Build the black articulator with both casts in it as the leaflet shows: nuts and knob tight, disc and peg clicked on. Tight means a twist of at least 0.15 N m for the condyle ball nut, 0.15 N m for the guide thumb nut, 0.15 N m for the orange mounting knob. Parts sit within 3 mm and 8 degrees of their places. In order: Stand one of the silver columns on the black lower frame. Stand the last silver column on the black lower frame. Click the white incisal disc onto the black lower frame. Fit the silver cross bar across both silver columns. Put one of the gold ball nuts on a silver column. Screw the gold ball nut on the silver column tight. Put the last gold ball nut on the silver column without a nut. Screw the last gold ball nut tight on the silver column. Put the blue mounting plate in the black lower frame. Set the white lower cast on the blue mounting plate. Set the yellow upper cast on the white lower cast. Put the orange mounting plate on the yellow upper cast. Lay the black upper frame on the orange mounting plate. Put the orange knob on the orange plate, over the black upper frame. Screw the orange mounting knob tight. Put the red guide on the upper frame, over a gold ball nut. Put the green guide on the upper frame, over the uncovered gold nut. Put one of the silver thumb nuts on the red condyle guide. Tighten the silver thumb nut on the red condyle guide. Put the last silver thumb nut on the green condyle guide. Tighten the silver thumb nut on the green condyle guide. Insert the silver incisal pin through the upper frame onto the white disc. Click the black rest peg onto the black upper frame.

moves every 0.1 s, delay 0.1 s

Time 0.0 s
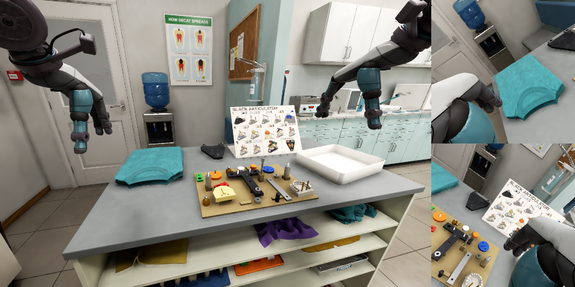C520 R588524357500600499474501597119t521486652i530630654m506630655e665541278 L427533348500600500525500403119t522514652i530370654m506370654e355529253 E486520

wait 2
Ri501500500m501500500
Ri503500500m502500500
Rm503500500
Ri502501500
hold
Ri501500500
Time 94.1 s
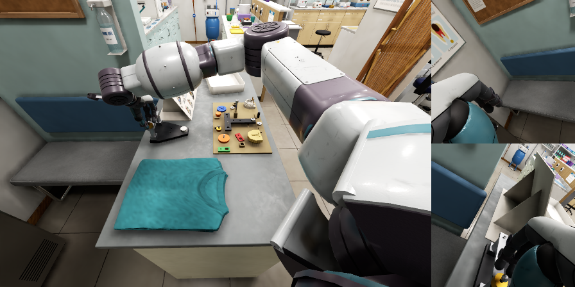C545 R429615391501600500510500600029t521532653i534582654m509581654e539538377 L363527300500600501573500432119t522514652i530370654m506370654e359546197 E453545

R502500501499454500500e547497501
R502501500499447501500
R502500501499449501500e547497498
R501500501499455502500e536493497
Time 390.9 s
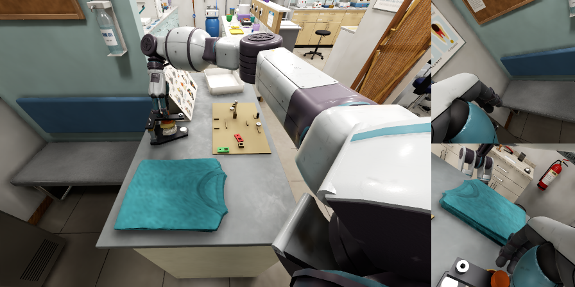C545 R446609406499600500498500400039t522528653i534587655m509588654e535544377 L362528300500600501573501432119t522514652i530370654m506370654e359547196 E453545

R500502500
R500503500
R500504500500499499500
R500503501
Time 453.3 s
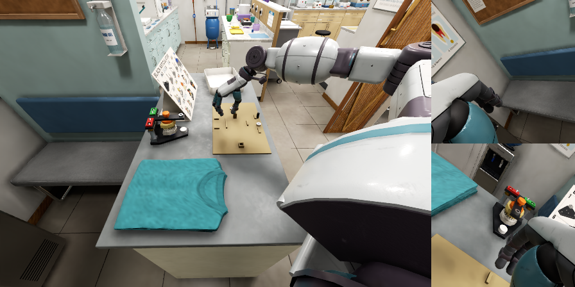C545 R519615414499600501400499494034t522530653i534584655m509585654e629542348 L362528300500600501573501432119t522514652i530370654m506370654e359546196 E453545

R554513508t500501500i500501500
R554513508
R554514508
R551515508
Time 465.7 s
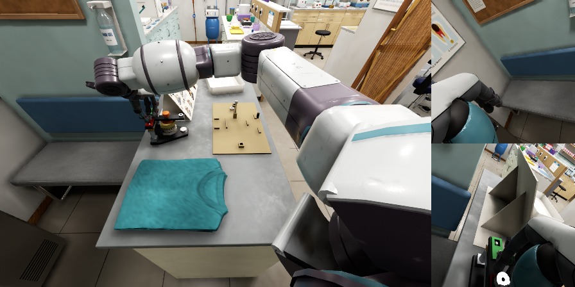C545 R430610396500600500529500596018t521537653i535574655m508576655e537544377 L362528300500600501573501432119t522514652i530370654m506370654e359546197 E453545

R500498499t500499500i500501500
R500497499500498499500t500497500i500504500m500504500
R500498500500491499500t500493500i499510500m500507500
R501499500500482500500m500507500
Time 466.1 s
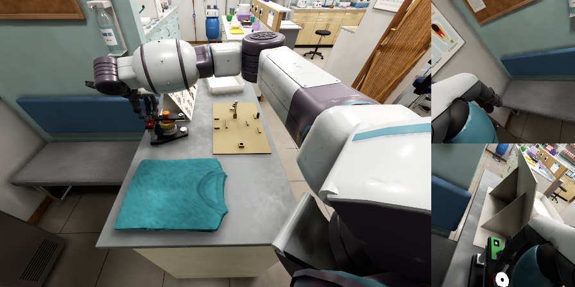C545 R430609396501600500527500596023t521535653i535577655m508579654e537543377 L362528300500600501573501432119t522514652i530370654m506370654e359546196 E453545

R501500500500472500500t501497500i499505500e530496502
R502499501499462500500i500501500m501502500
R502499501499452500500e550496500
R502500501499446501500
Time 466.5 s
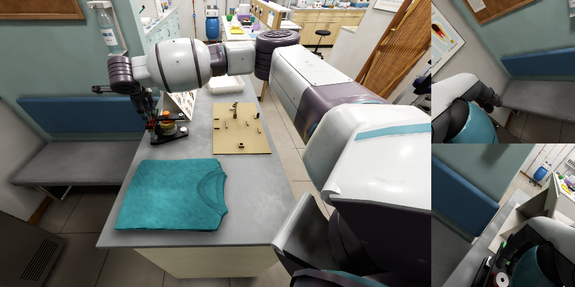C545 R430609396502600500484501599034t521531653i534585655m509585655e547542378 L362528300500600501573501432119t522514652i530370654m506370654e359546196 E453545

R502499500500448502500e547494497
R502500501499453502500
R501499501499458502500
R500499502498461501500e517500498
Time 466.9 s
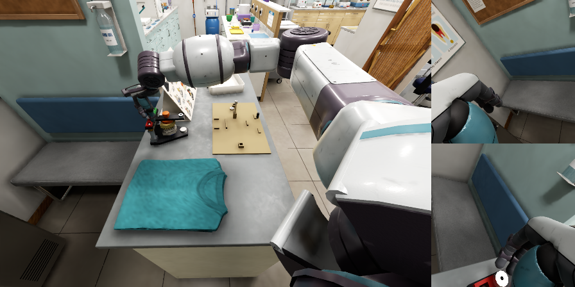C545 R430609396502600500424501565034t521531653i534585655m509585655e564541377 L362528300500600501573501432119t522514652i530370654m506370654e359547196 E453545

R501499502499464501500
R500499502499465501500
R500499501499466501500
R500499501498466501500e493507501
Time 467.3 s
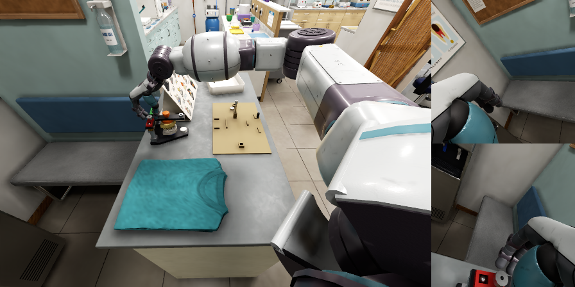C545 R431609396501600501402501520034t522531653i534585655m509585655e569541376 L362528300500600501573501432119t522514652i530370654m506370654e359546197 E453545

R500500501498466500500e486504502
R499500501499465500500
R499500501499462500500
R500501501499460500500e466512503
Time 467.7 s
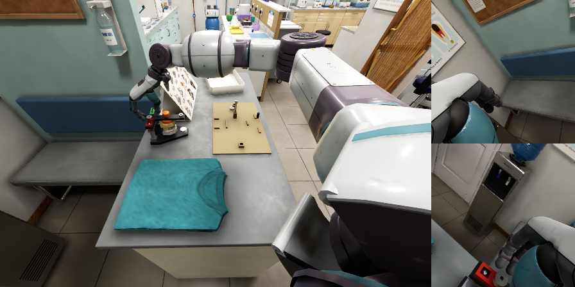C545 R431608397500600501404501472034t522531653i534585655m509585655e564543377 L362528300500600501573501432119t522514652i530370654m506370654e359546197 E453545

R499501501499455499500
R498500501499449499500e442507500
R498500500499444499500
R498500500499441498500e427500493
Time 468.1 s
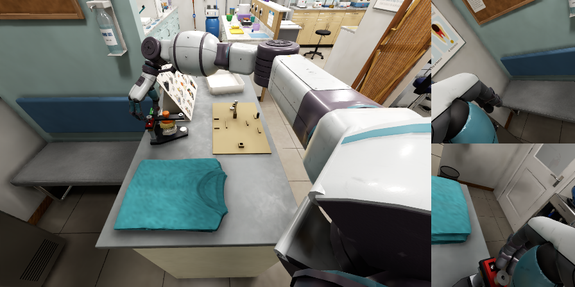C546 R430609397499600500441500419034t522531653i534585655m509585655e548548378 L362528300500600501573501432119t522514652i530370654m506370654e359546196 E453545

R498501499499448498500
R497499499500459498500
R499499499500474498500
hold
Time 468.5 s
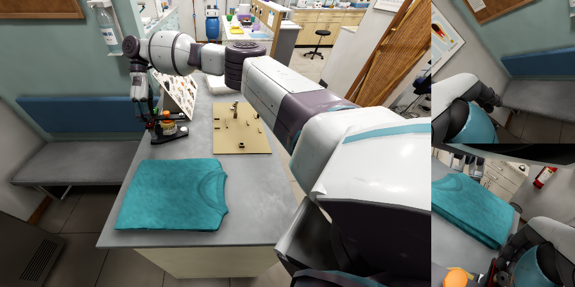C545 R430609397499600499503499400034t522531653i534585655m509585655e525549375 L362528300500600501573500432119t522514652i530370654m506370654e360546197 E453545

R501499500501497498500
R501500501
hold
hold
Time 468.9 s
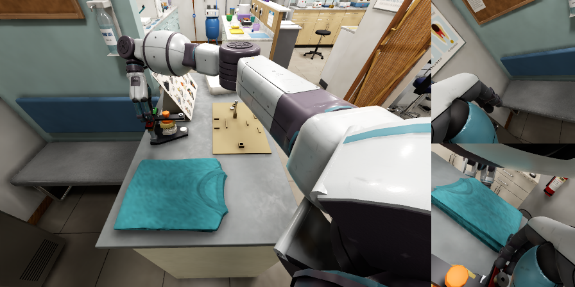C545 R430608397500600500509500400034t522531653i534585655m509585655e520548374 L362527300500600501573501432119t522514652i530370654m506370654e359546197 E453545

R500502499
R500503500t500501501i500497500m500498500
Rt500504501i500494500m500495500
Rt500505500m500495500
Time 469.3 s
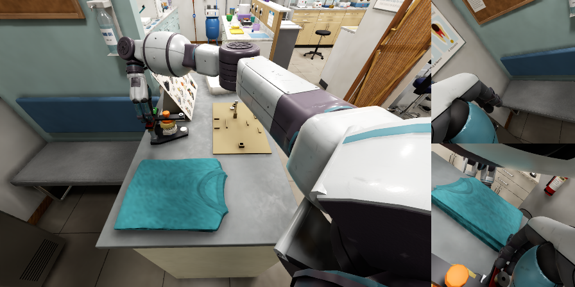C545 R430609397501600500508500400032t522531653i534583655m509584655e520549374 L362528300500600501573501432119t522514652i530370654m506370654e359546197 E453545

Rt500506500i500494500m500495500
Rt500506500i500494500m500495500
Ri500494500m500495500
Rt500505500m500500499
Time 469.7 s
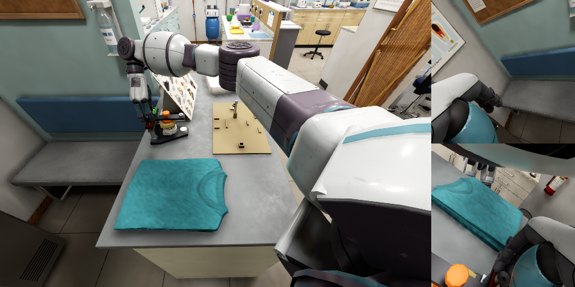C545 R430609397501600500508500400018t522538654i534576655m509578655e520549374 L362528300500600501573501432119t522514652i530370654m506370654e359546197 E453545

Rt500504499i499497499m500498499
Rt501511497i499495498m499494498
Rt501516495i498492497m499491497
R500500500500502500500t501513496i499493498m499493498e503497500
R500500500500512500500t501513496i499493498m500493497e512497503
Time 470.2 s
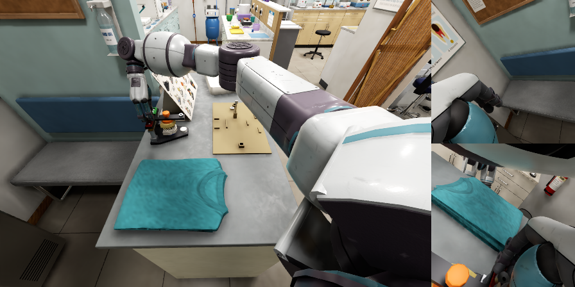C545 R430609397501600500508500400014t522541653i534573655m509576654e520549374 L362528300500600501573501432119t522514652i530370654m506370654e359546196 E453545

R501500500500524500500
R502500500500539501500t501514495i498492497m500492497
R502499500501550501500t502516495i498492497e561501509
R502499500500555501500t502519494i498491497m499491497
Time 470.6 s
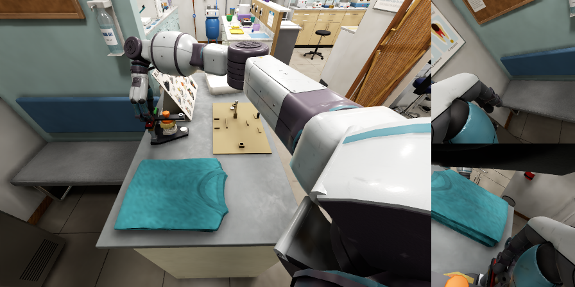C545 R430609397501600500478501402014t521540653i534573655m509576654e530549376 L362528300500600501573500432119t522514652i530370654m506370654e359546197 E453545

R502499500500555502500e567494503
R502500500500551503500
R501499500500547502500e549488499
R501499500500542502500
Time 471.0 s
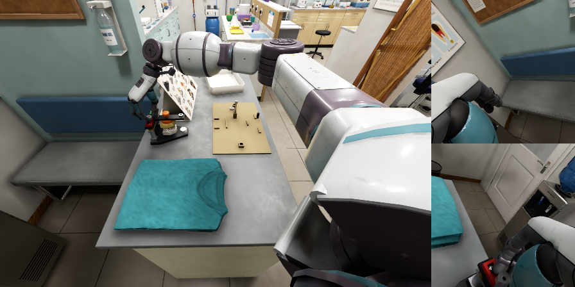C545 R430610397502600500418502443013t521541653i534573655m508576654e553547378 L362528300500600501573501432119t522514652i530370654m506370654e359546197 E453545

R501499500501538502500
R501499500501535502500e523486497
R500499500501534502500
R500499500501533501500
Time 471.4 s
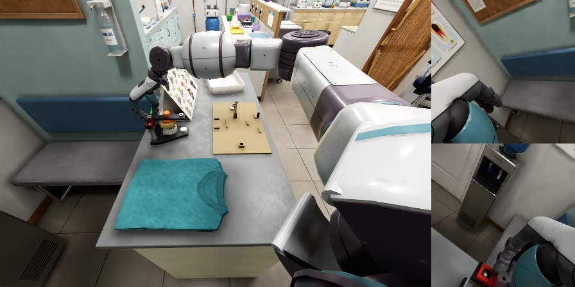C545 R431610396501600500400501494013t522541653i534573655m508576655e566542377 L362528300500600501573500432119t522514652i530370654m506370654e359546197 E453545

R500500500501533501500
R500500500501533501500
R500500500501535500500
R500500500500537500500
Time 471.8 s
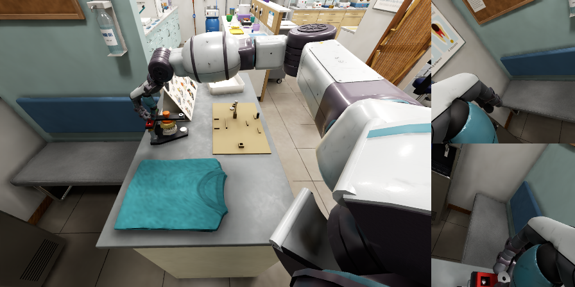C545 R430610396500600500408500540013t522541653i534573655m508576655e568539376 L362528300500600501573500432119t522514652i530370654m506370654e359547197 E453545

R499500500500539500500
R499501500501544500500e471498503
R499501500501549499500
R499501499501553499500e449498502
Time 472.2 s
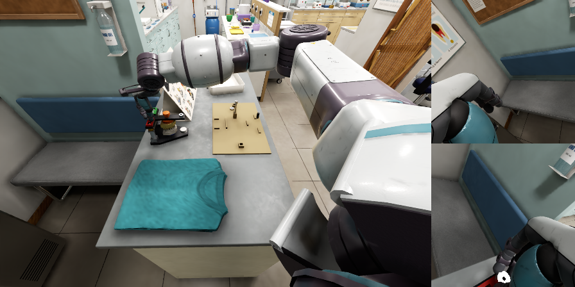C545 R430610396500600499443501582013t522541653i534573655m508576654e561539377 L362528300500600501573501432119t522514652i530370654m506370654e359547196 E453545

R499501499500554499500
R499501500501547499500e450501499
R499501500500536498500
R500500499500522498500
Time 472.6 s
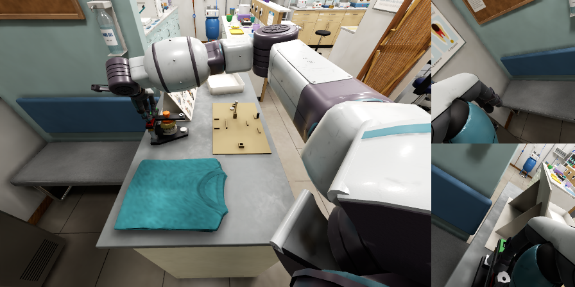C545 R430610396498600500510501599013t522541653i534573655m508576654e543539378 L362528300500600501573501432119t522514652i530370654m506370654e359546197 E453545

Rt500518494m500491496
hold
hold
hold
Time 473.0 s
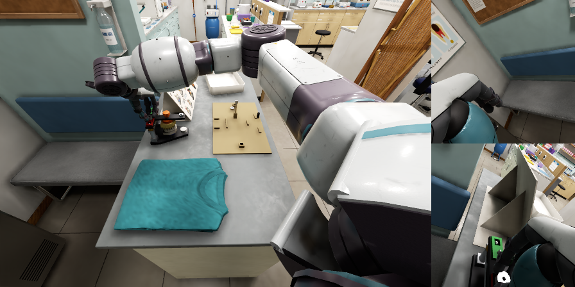C545 R430610396500600500529500596013t522541653i534573655m509576654e537539377 L362527300500600501573501432119t522514652i530370654m506370654e359546197 E453545

hold
Rt500511497i499494498m500494498
Rt500502500i500499500m500499500
Rt500499500i500501500m500501500
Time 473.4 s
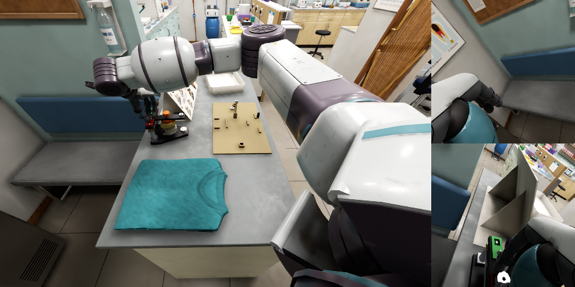C545 R430610396500600500529500596014t522540653i534573655m509576655e536539377 L362527300500600501573501432119t522514652i530370654m506370654e359546196 E453545

hold
Ri500501500m500501500
Rt500500499i500501500m500501500
Rt500497500i500504500m500504500
Rt500492500i500511500m500509500
Rt500492500i499510500m500507500
Rt500496500i499506500
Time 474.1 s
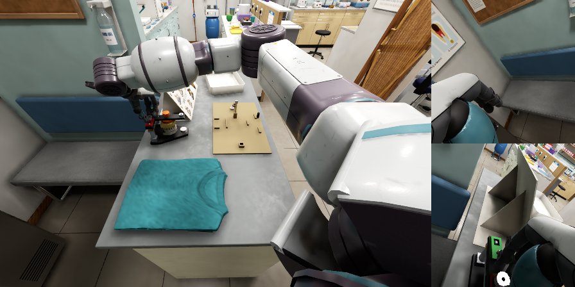C545 R430610396500600500529500596025t522535653i534579655m509581655e536539377 L362527300500600501573501432119t522514652i530370654m506370654e359546197 E453545

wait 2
Ri500499500m500499500
R501498500
hold
R501497500
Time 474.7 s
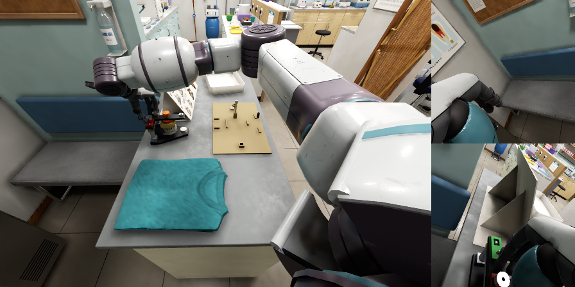C545 R430609396500600500529500596033t522531653i533585655m509585655e537539377 L362527300500600501573501432119t522514652i530370654m506370654e359546197 E453545

R501498499500497499500
R500498500500490499500
R500500500500481500500e518495501
R501500500500471500500
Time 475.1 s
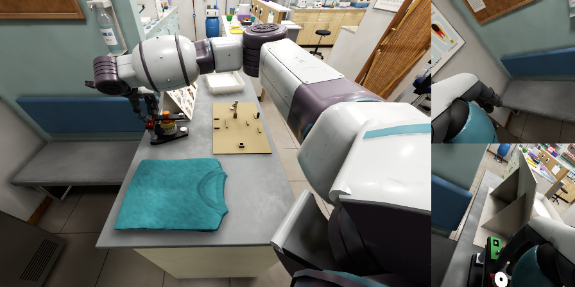C545 R430608396501600500524500597033t522531653i533584655m509584655e538539377 L362527300500600501573501432119t522514652i530370654m506370654e359546197 E453545

R502499500500461500500
R502500500499451500500e551500501
R502500501499446501500e554498499
R502499502499449502500e547495497
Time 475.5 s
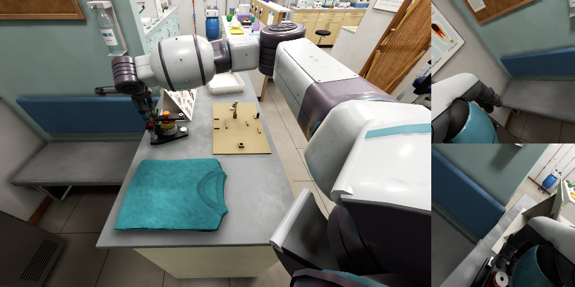C545 R430609395503600500473501596033t522531653i533584655m509584655e552538378 L362528300500600501573501432119t522514652i530370654m506370654e359546197 E453545

R502498501499453502500
R501498501499458502500
R501501501499462501500e516502498
R500500502498465501500
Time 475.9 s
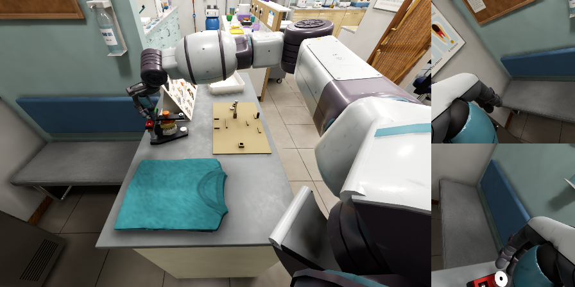C545 R431609396502600501419501558033t522531653i533584655m509584655e566537377 L362527300500600501573501432119t522514652i530370654m506370654e359546197 E453545

R499499502498466501500
R500500501499467501500
R500500501499467501500e493505501
R500499501499467500500
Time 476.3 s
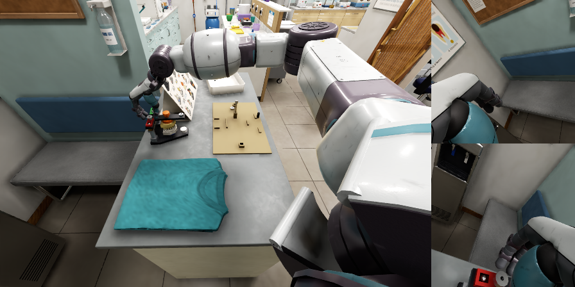C545 R431608396501600501401501514033t522531653i533584655m509584655e568538376 L363527300500600501573501432119t522514652i530370654m506370654e359546196 E453545

R499499501499465500500e482508502
R499501501499462500500
R499501501498460500500
R499501501498456499500e457512502
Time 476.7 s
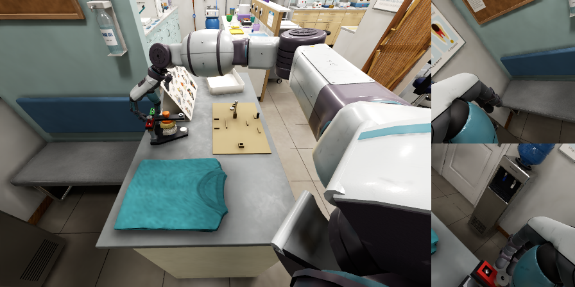C545 R431609397500600501406501466033t522531653i533584655m509584655e562542377 L362528300500600501573501432119t522514652i530370654m506370654e359546197 E453545

R499500501499450499500
R498499500500444499500e434504498
R498501499499441498500
R497499499499447498500
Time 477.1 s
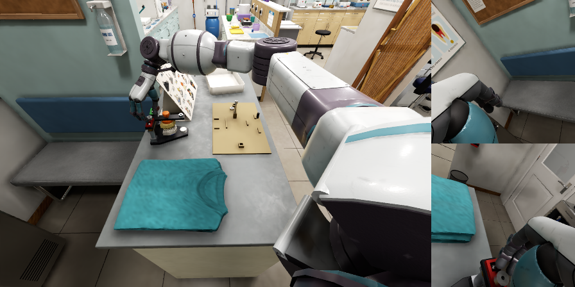C546 R431609397499600501448500415033t522531653i533584655m509584655e543547377 L362528300500600501573501432119t522514652i530370654m506370654e359546196 E453545

R498499499500458497500e446497491
R499499500501473497500
R500499500501487498500
hold
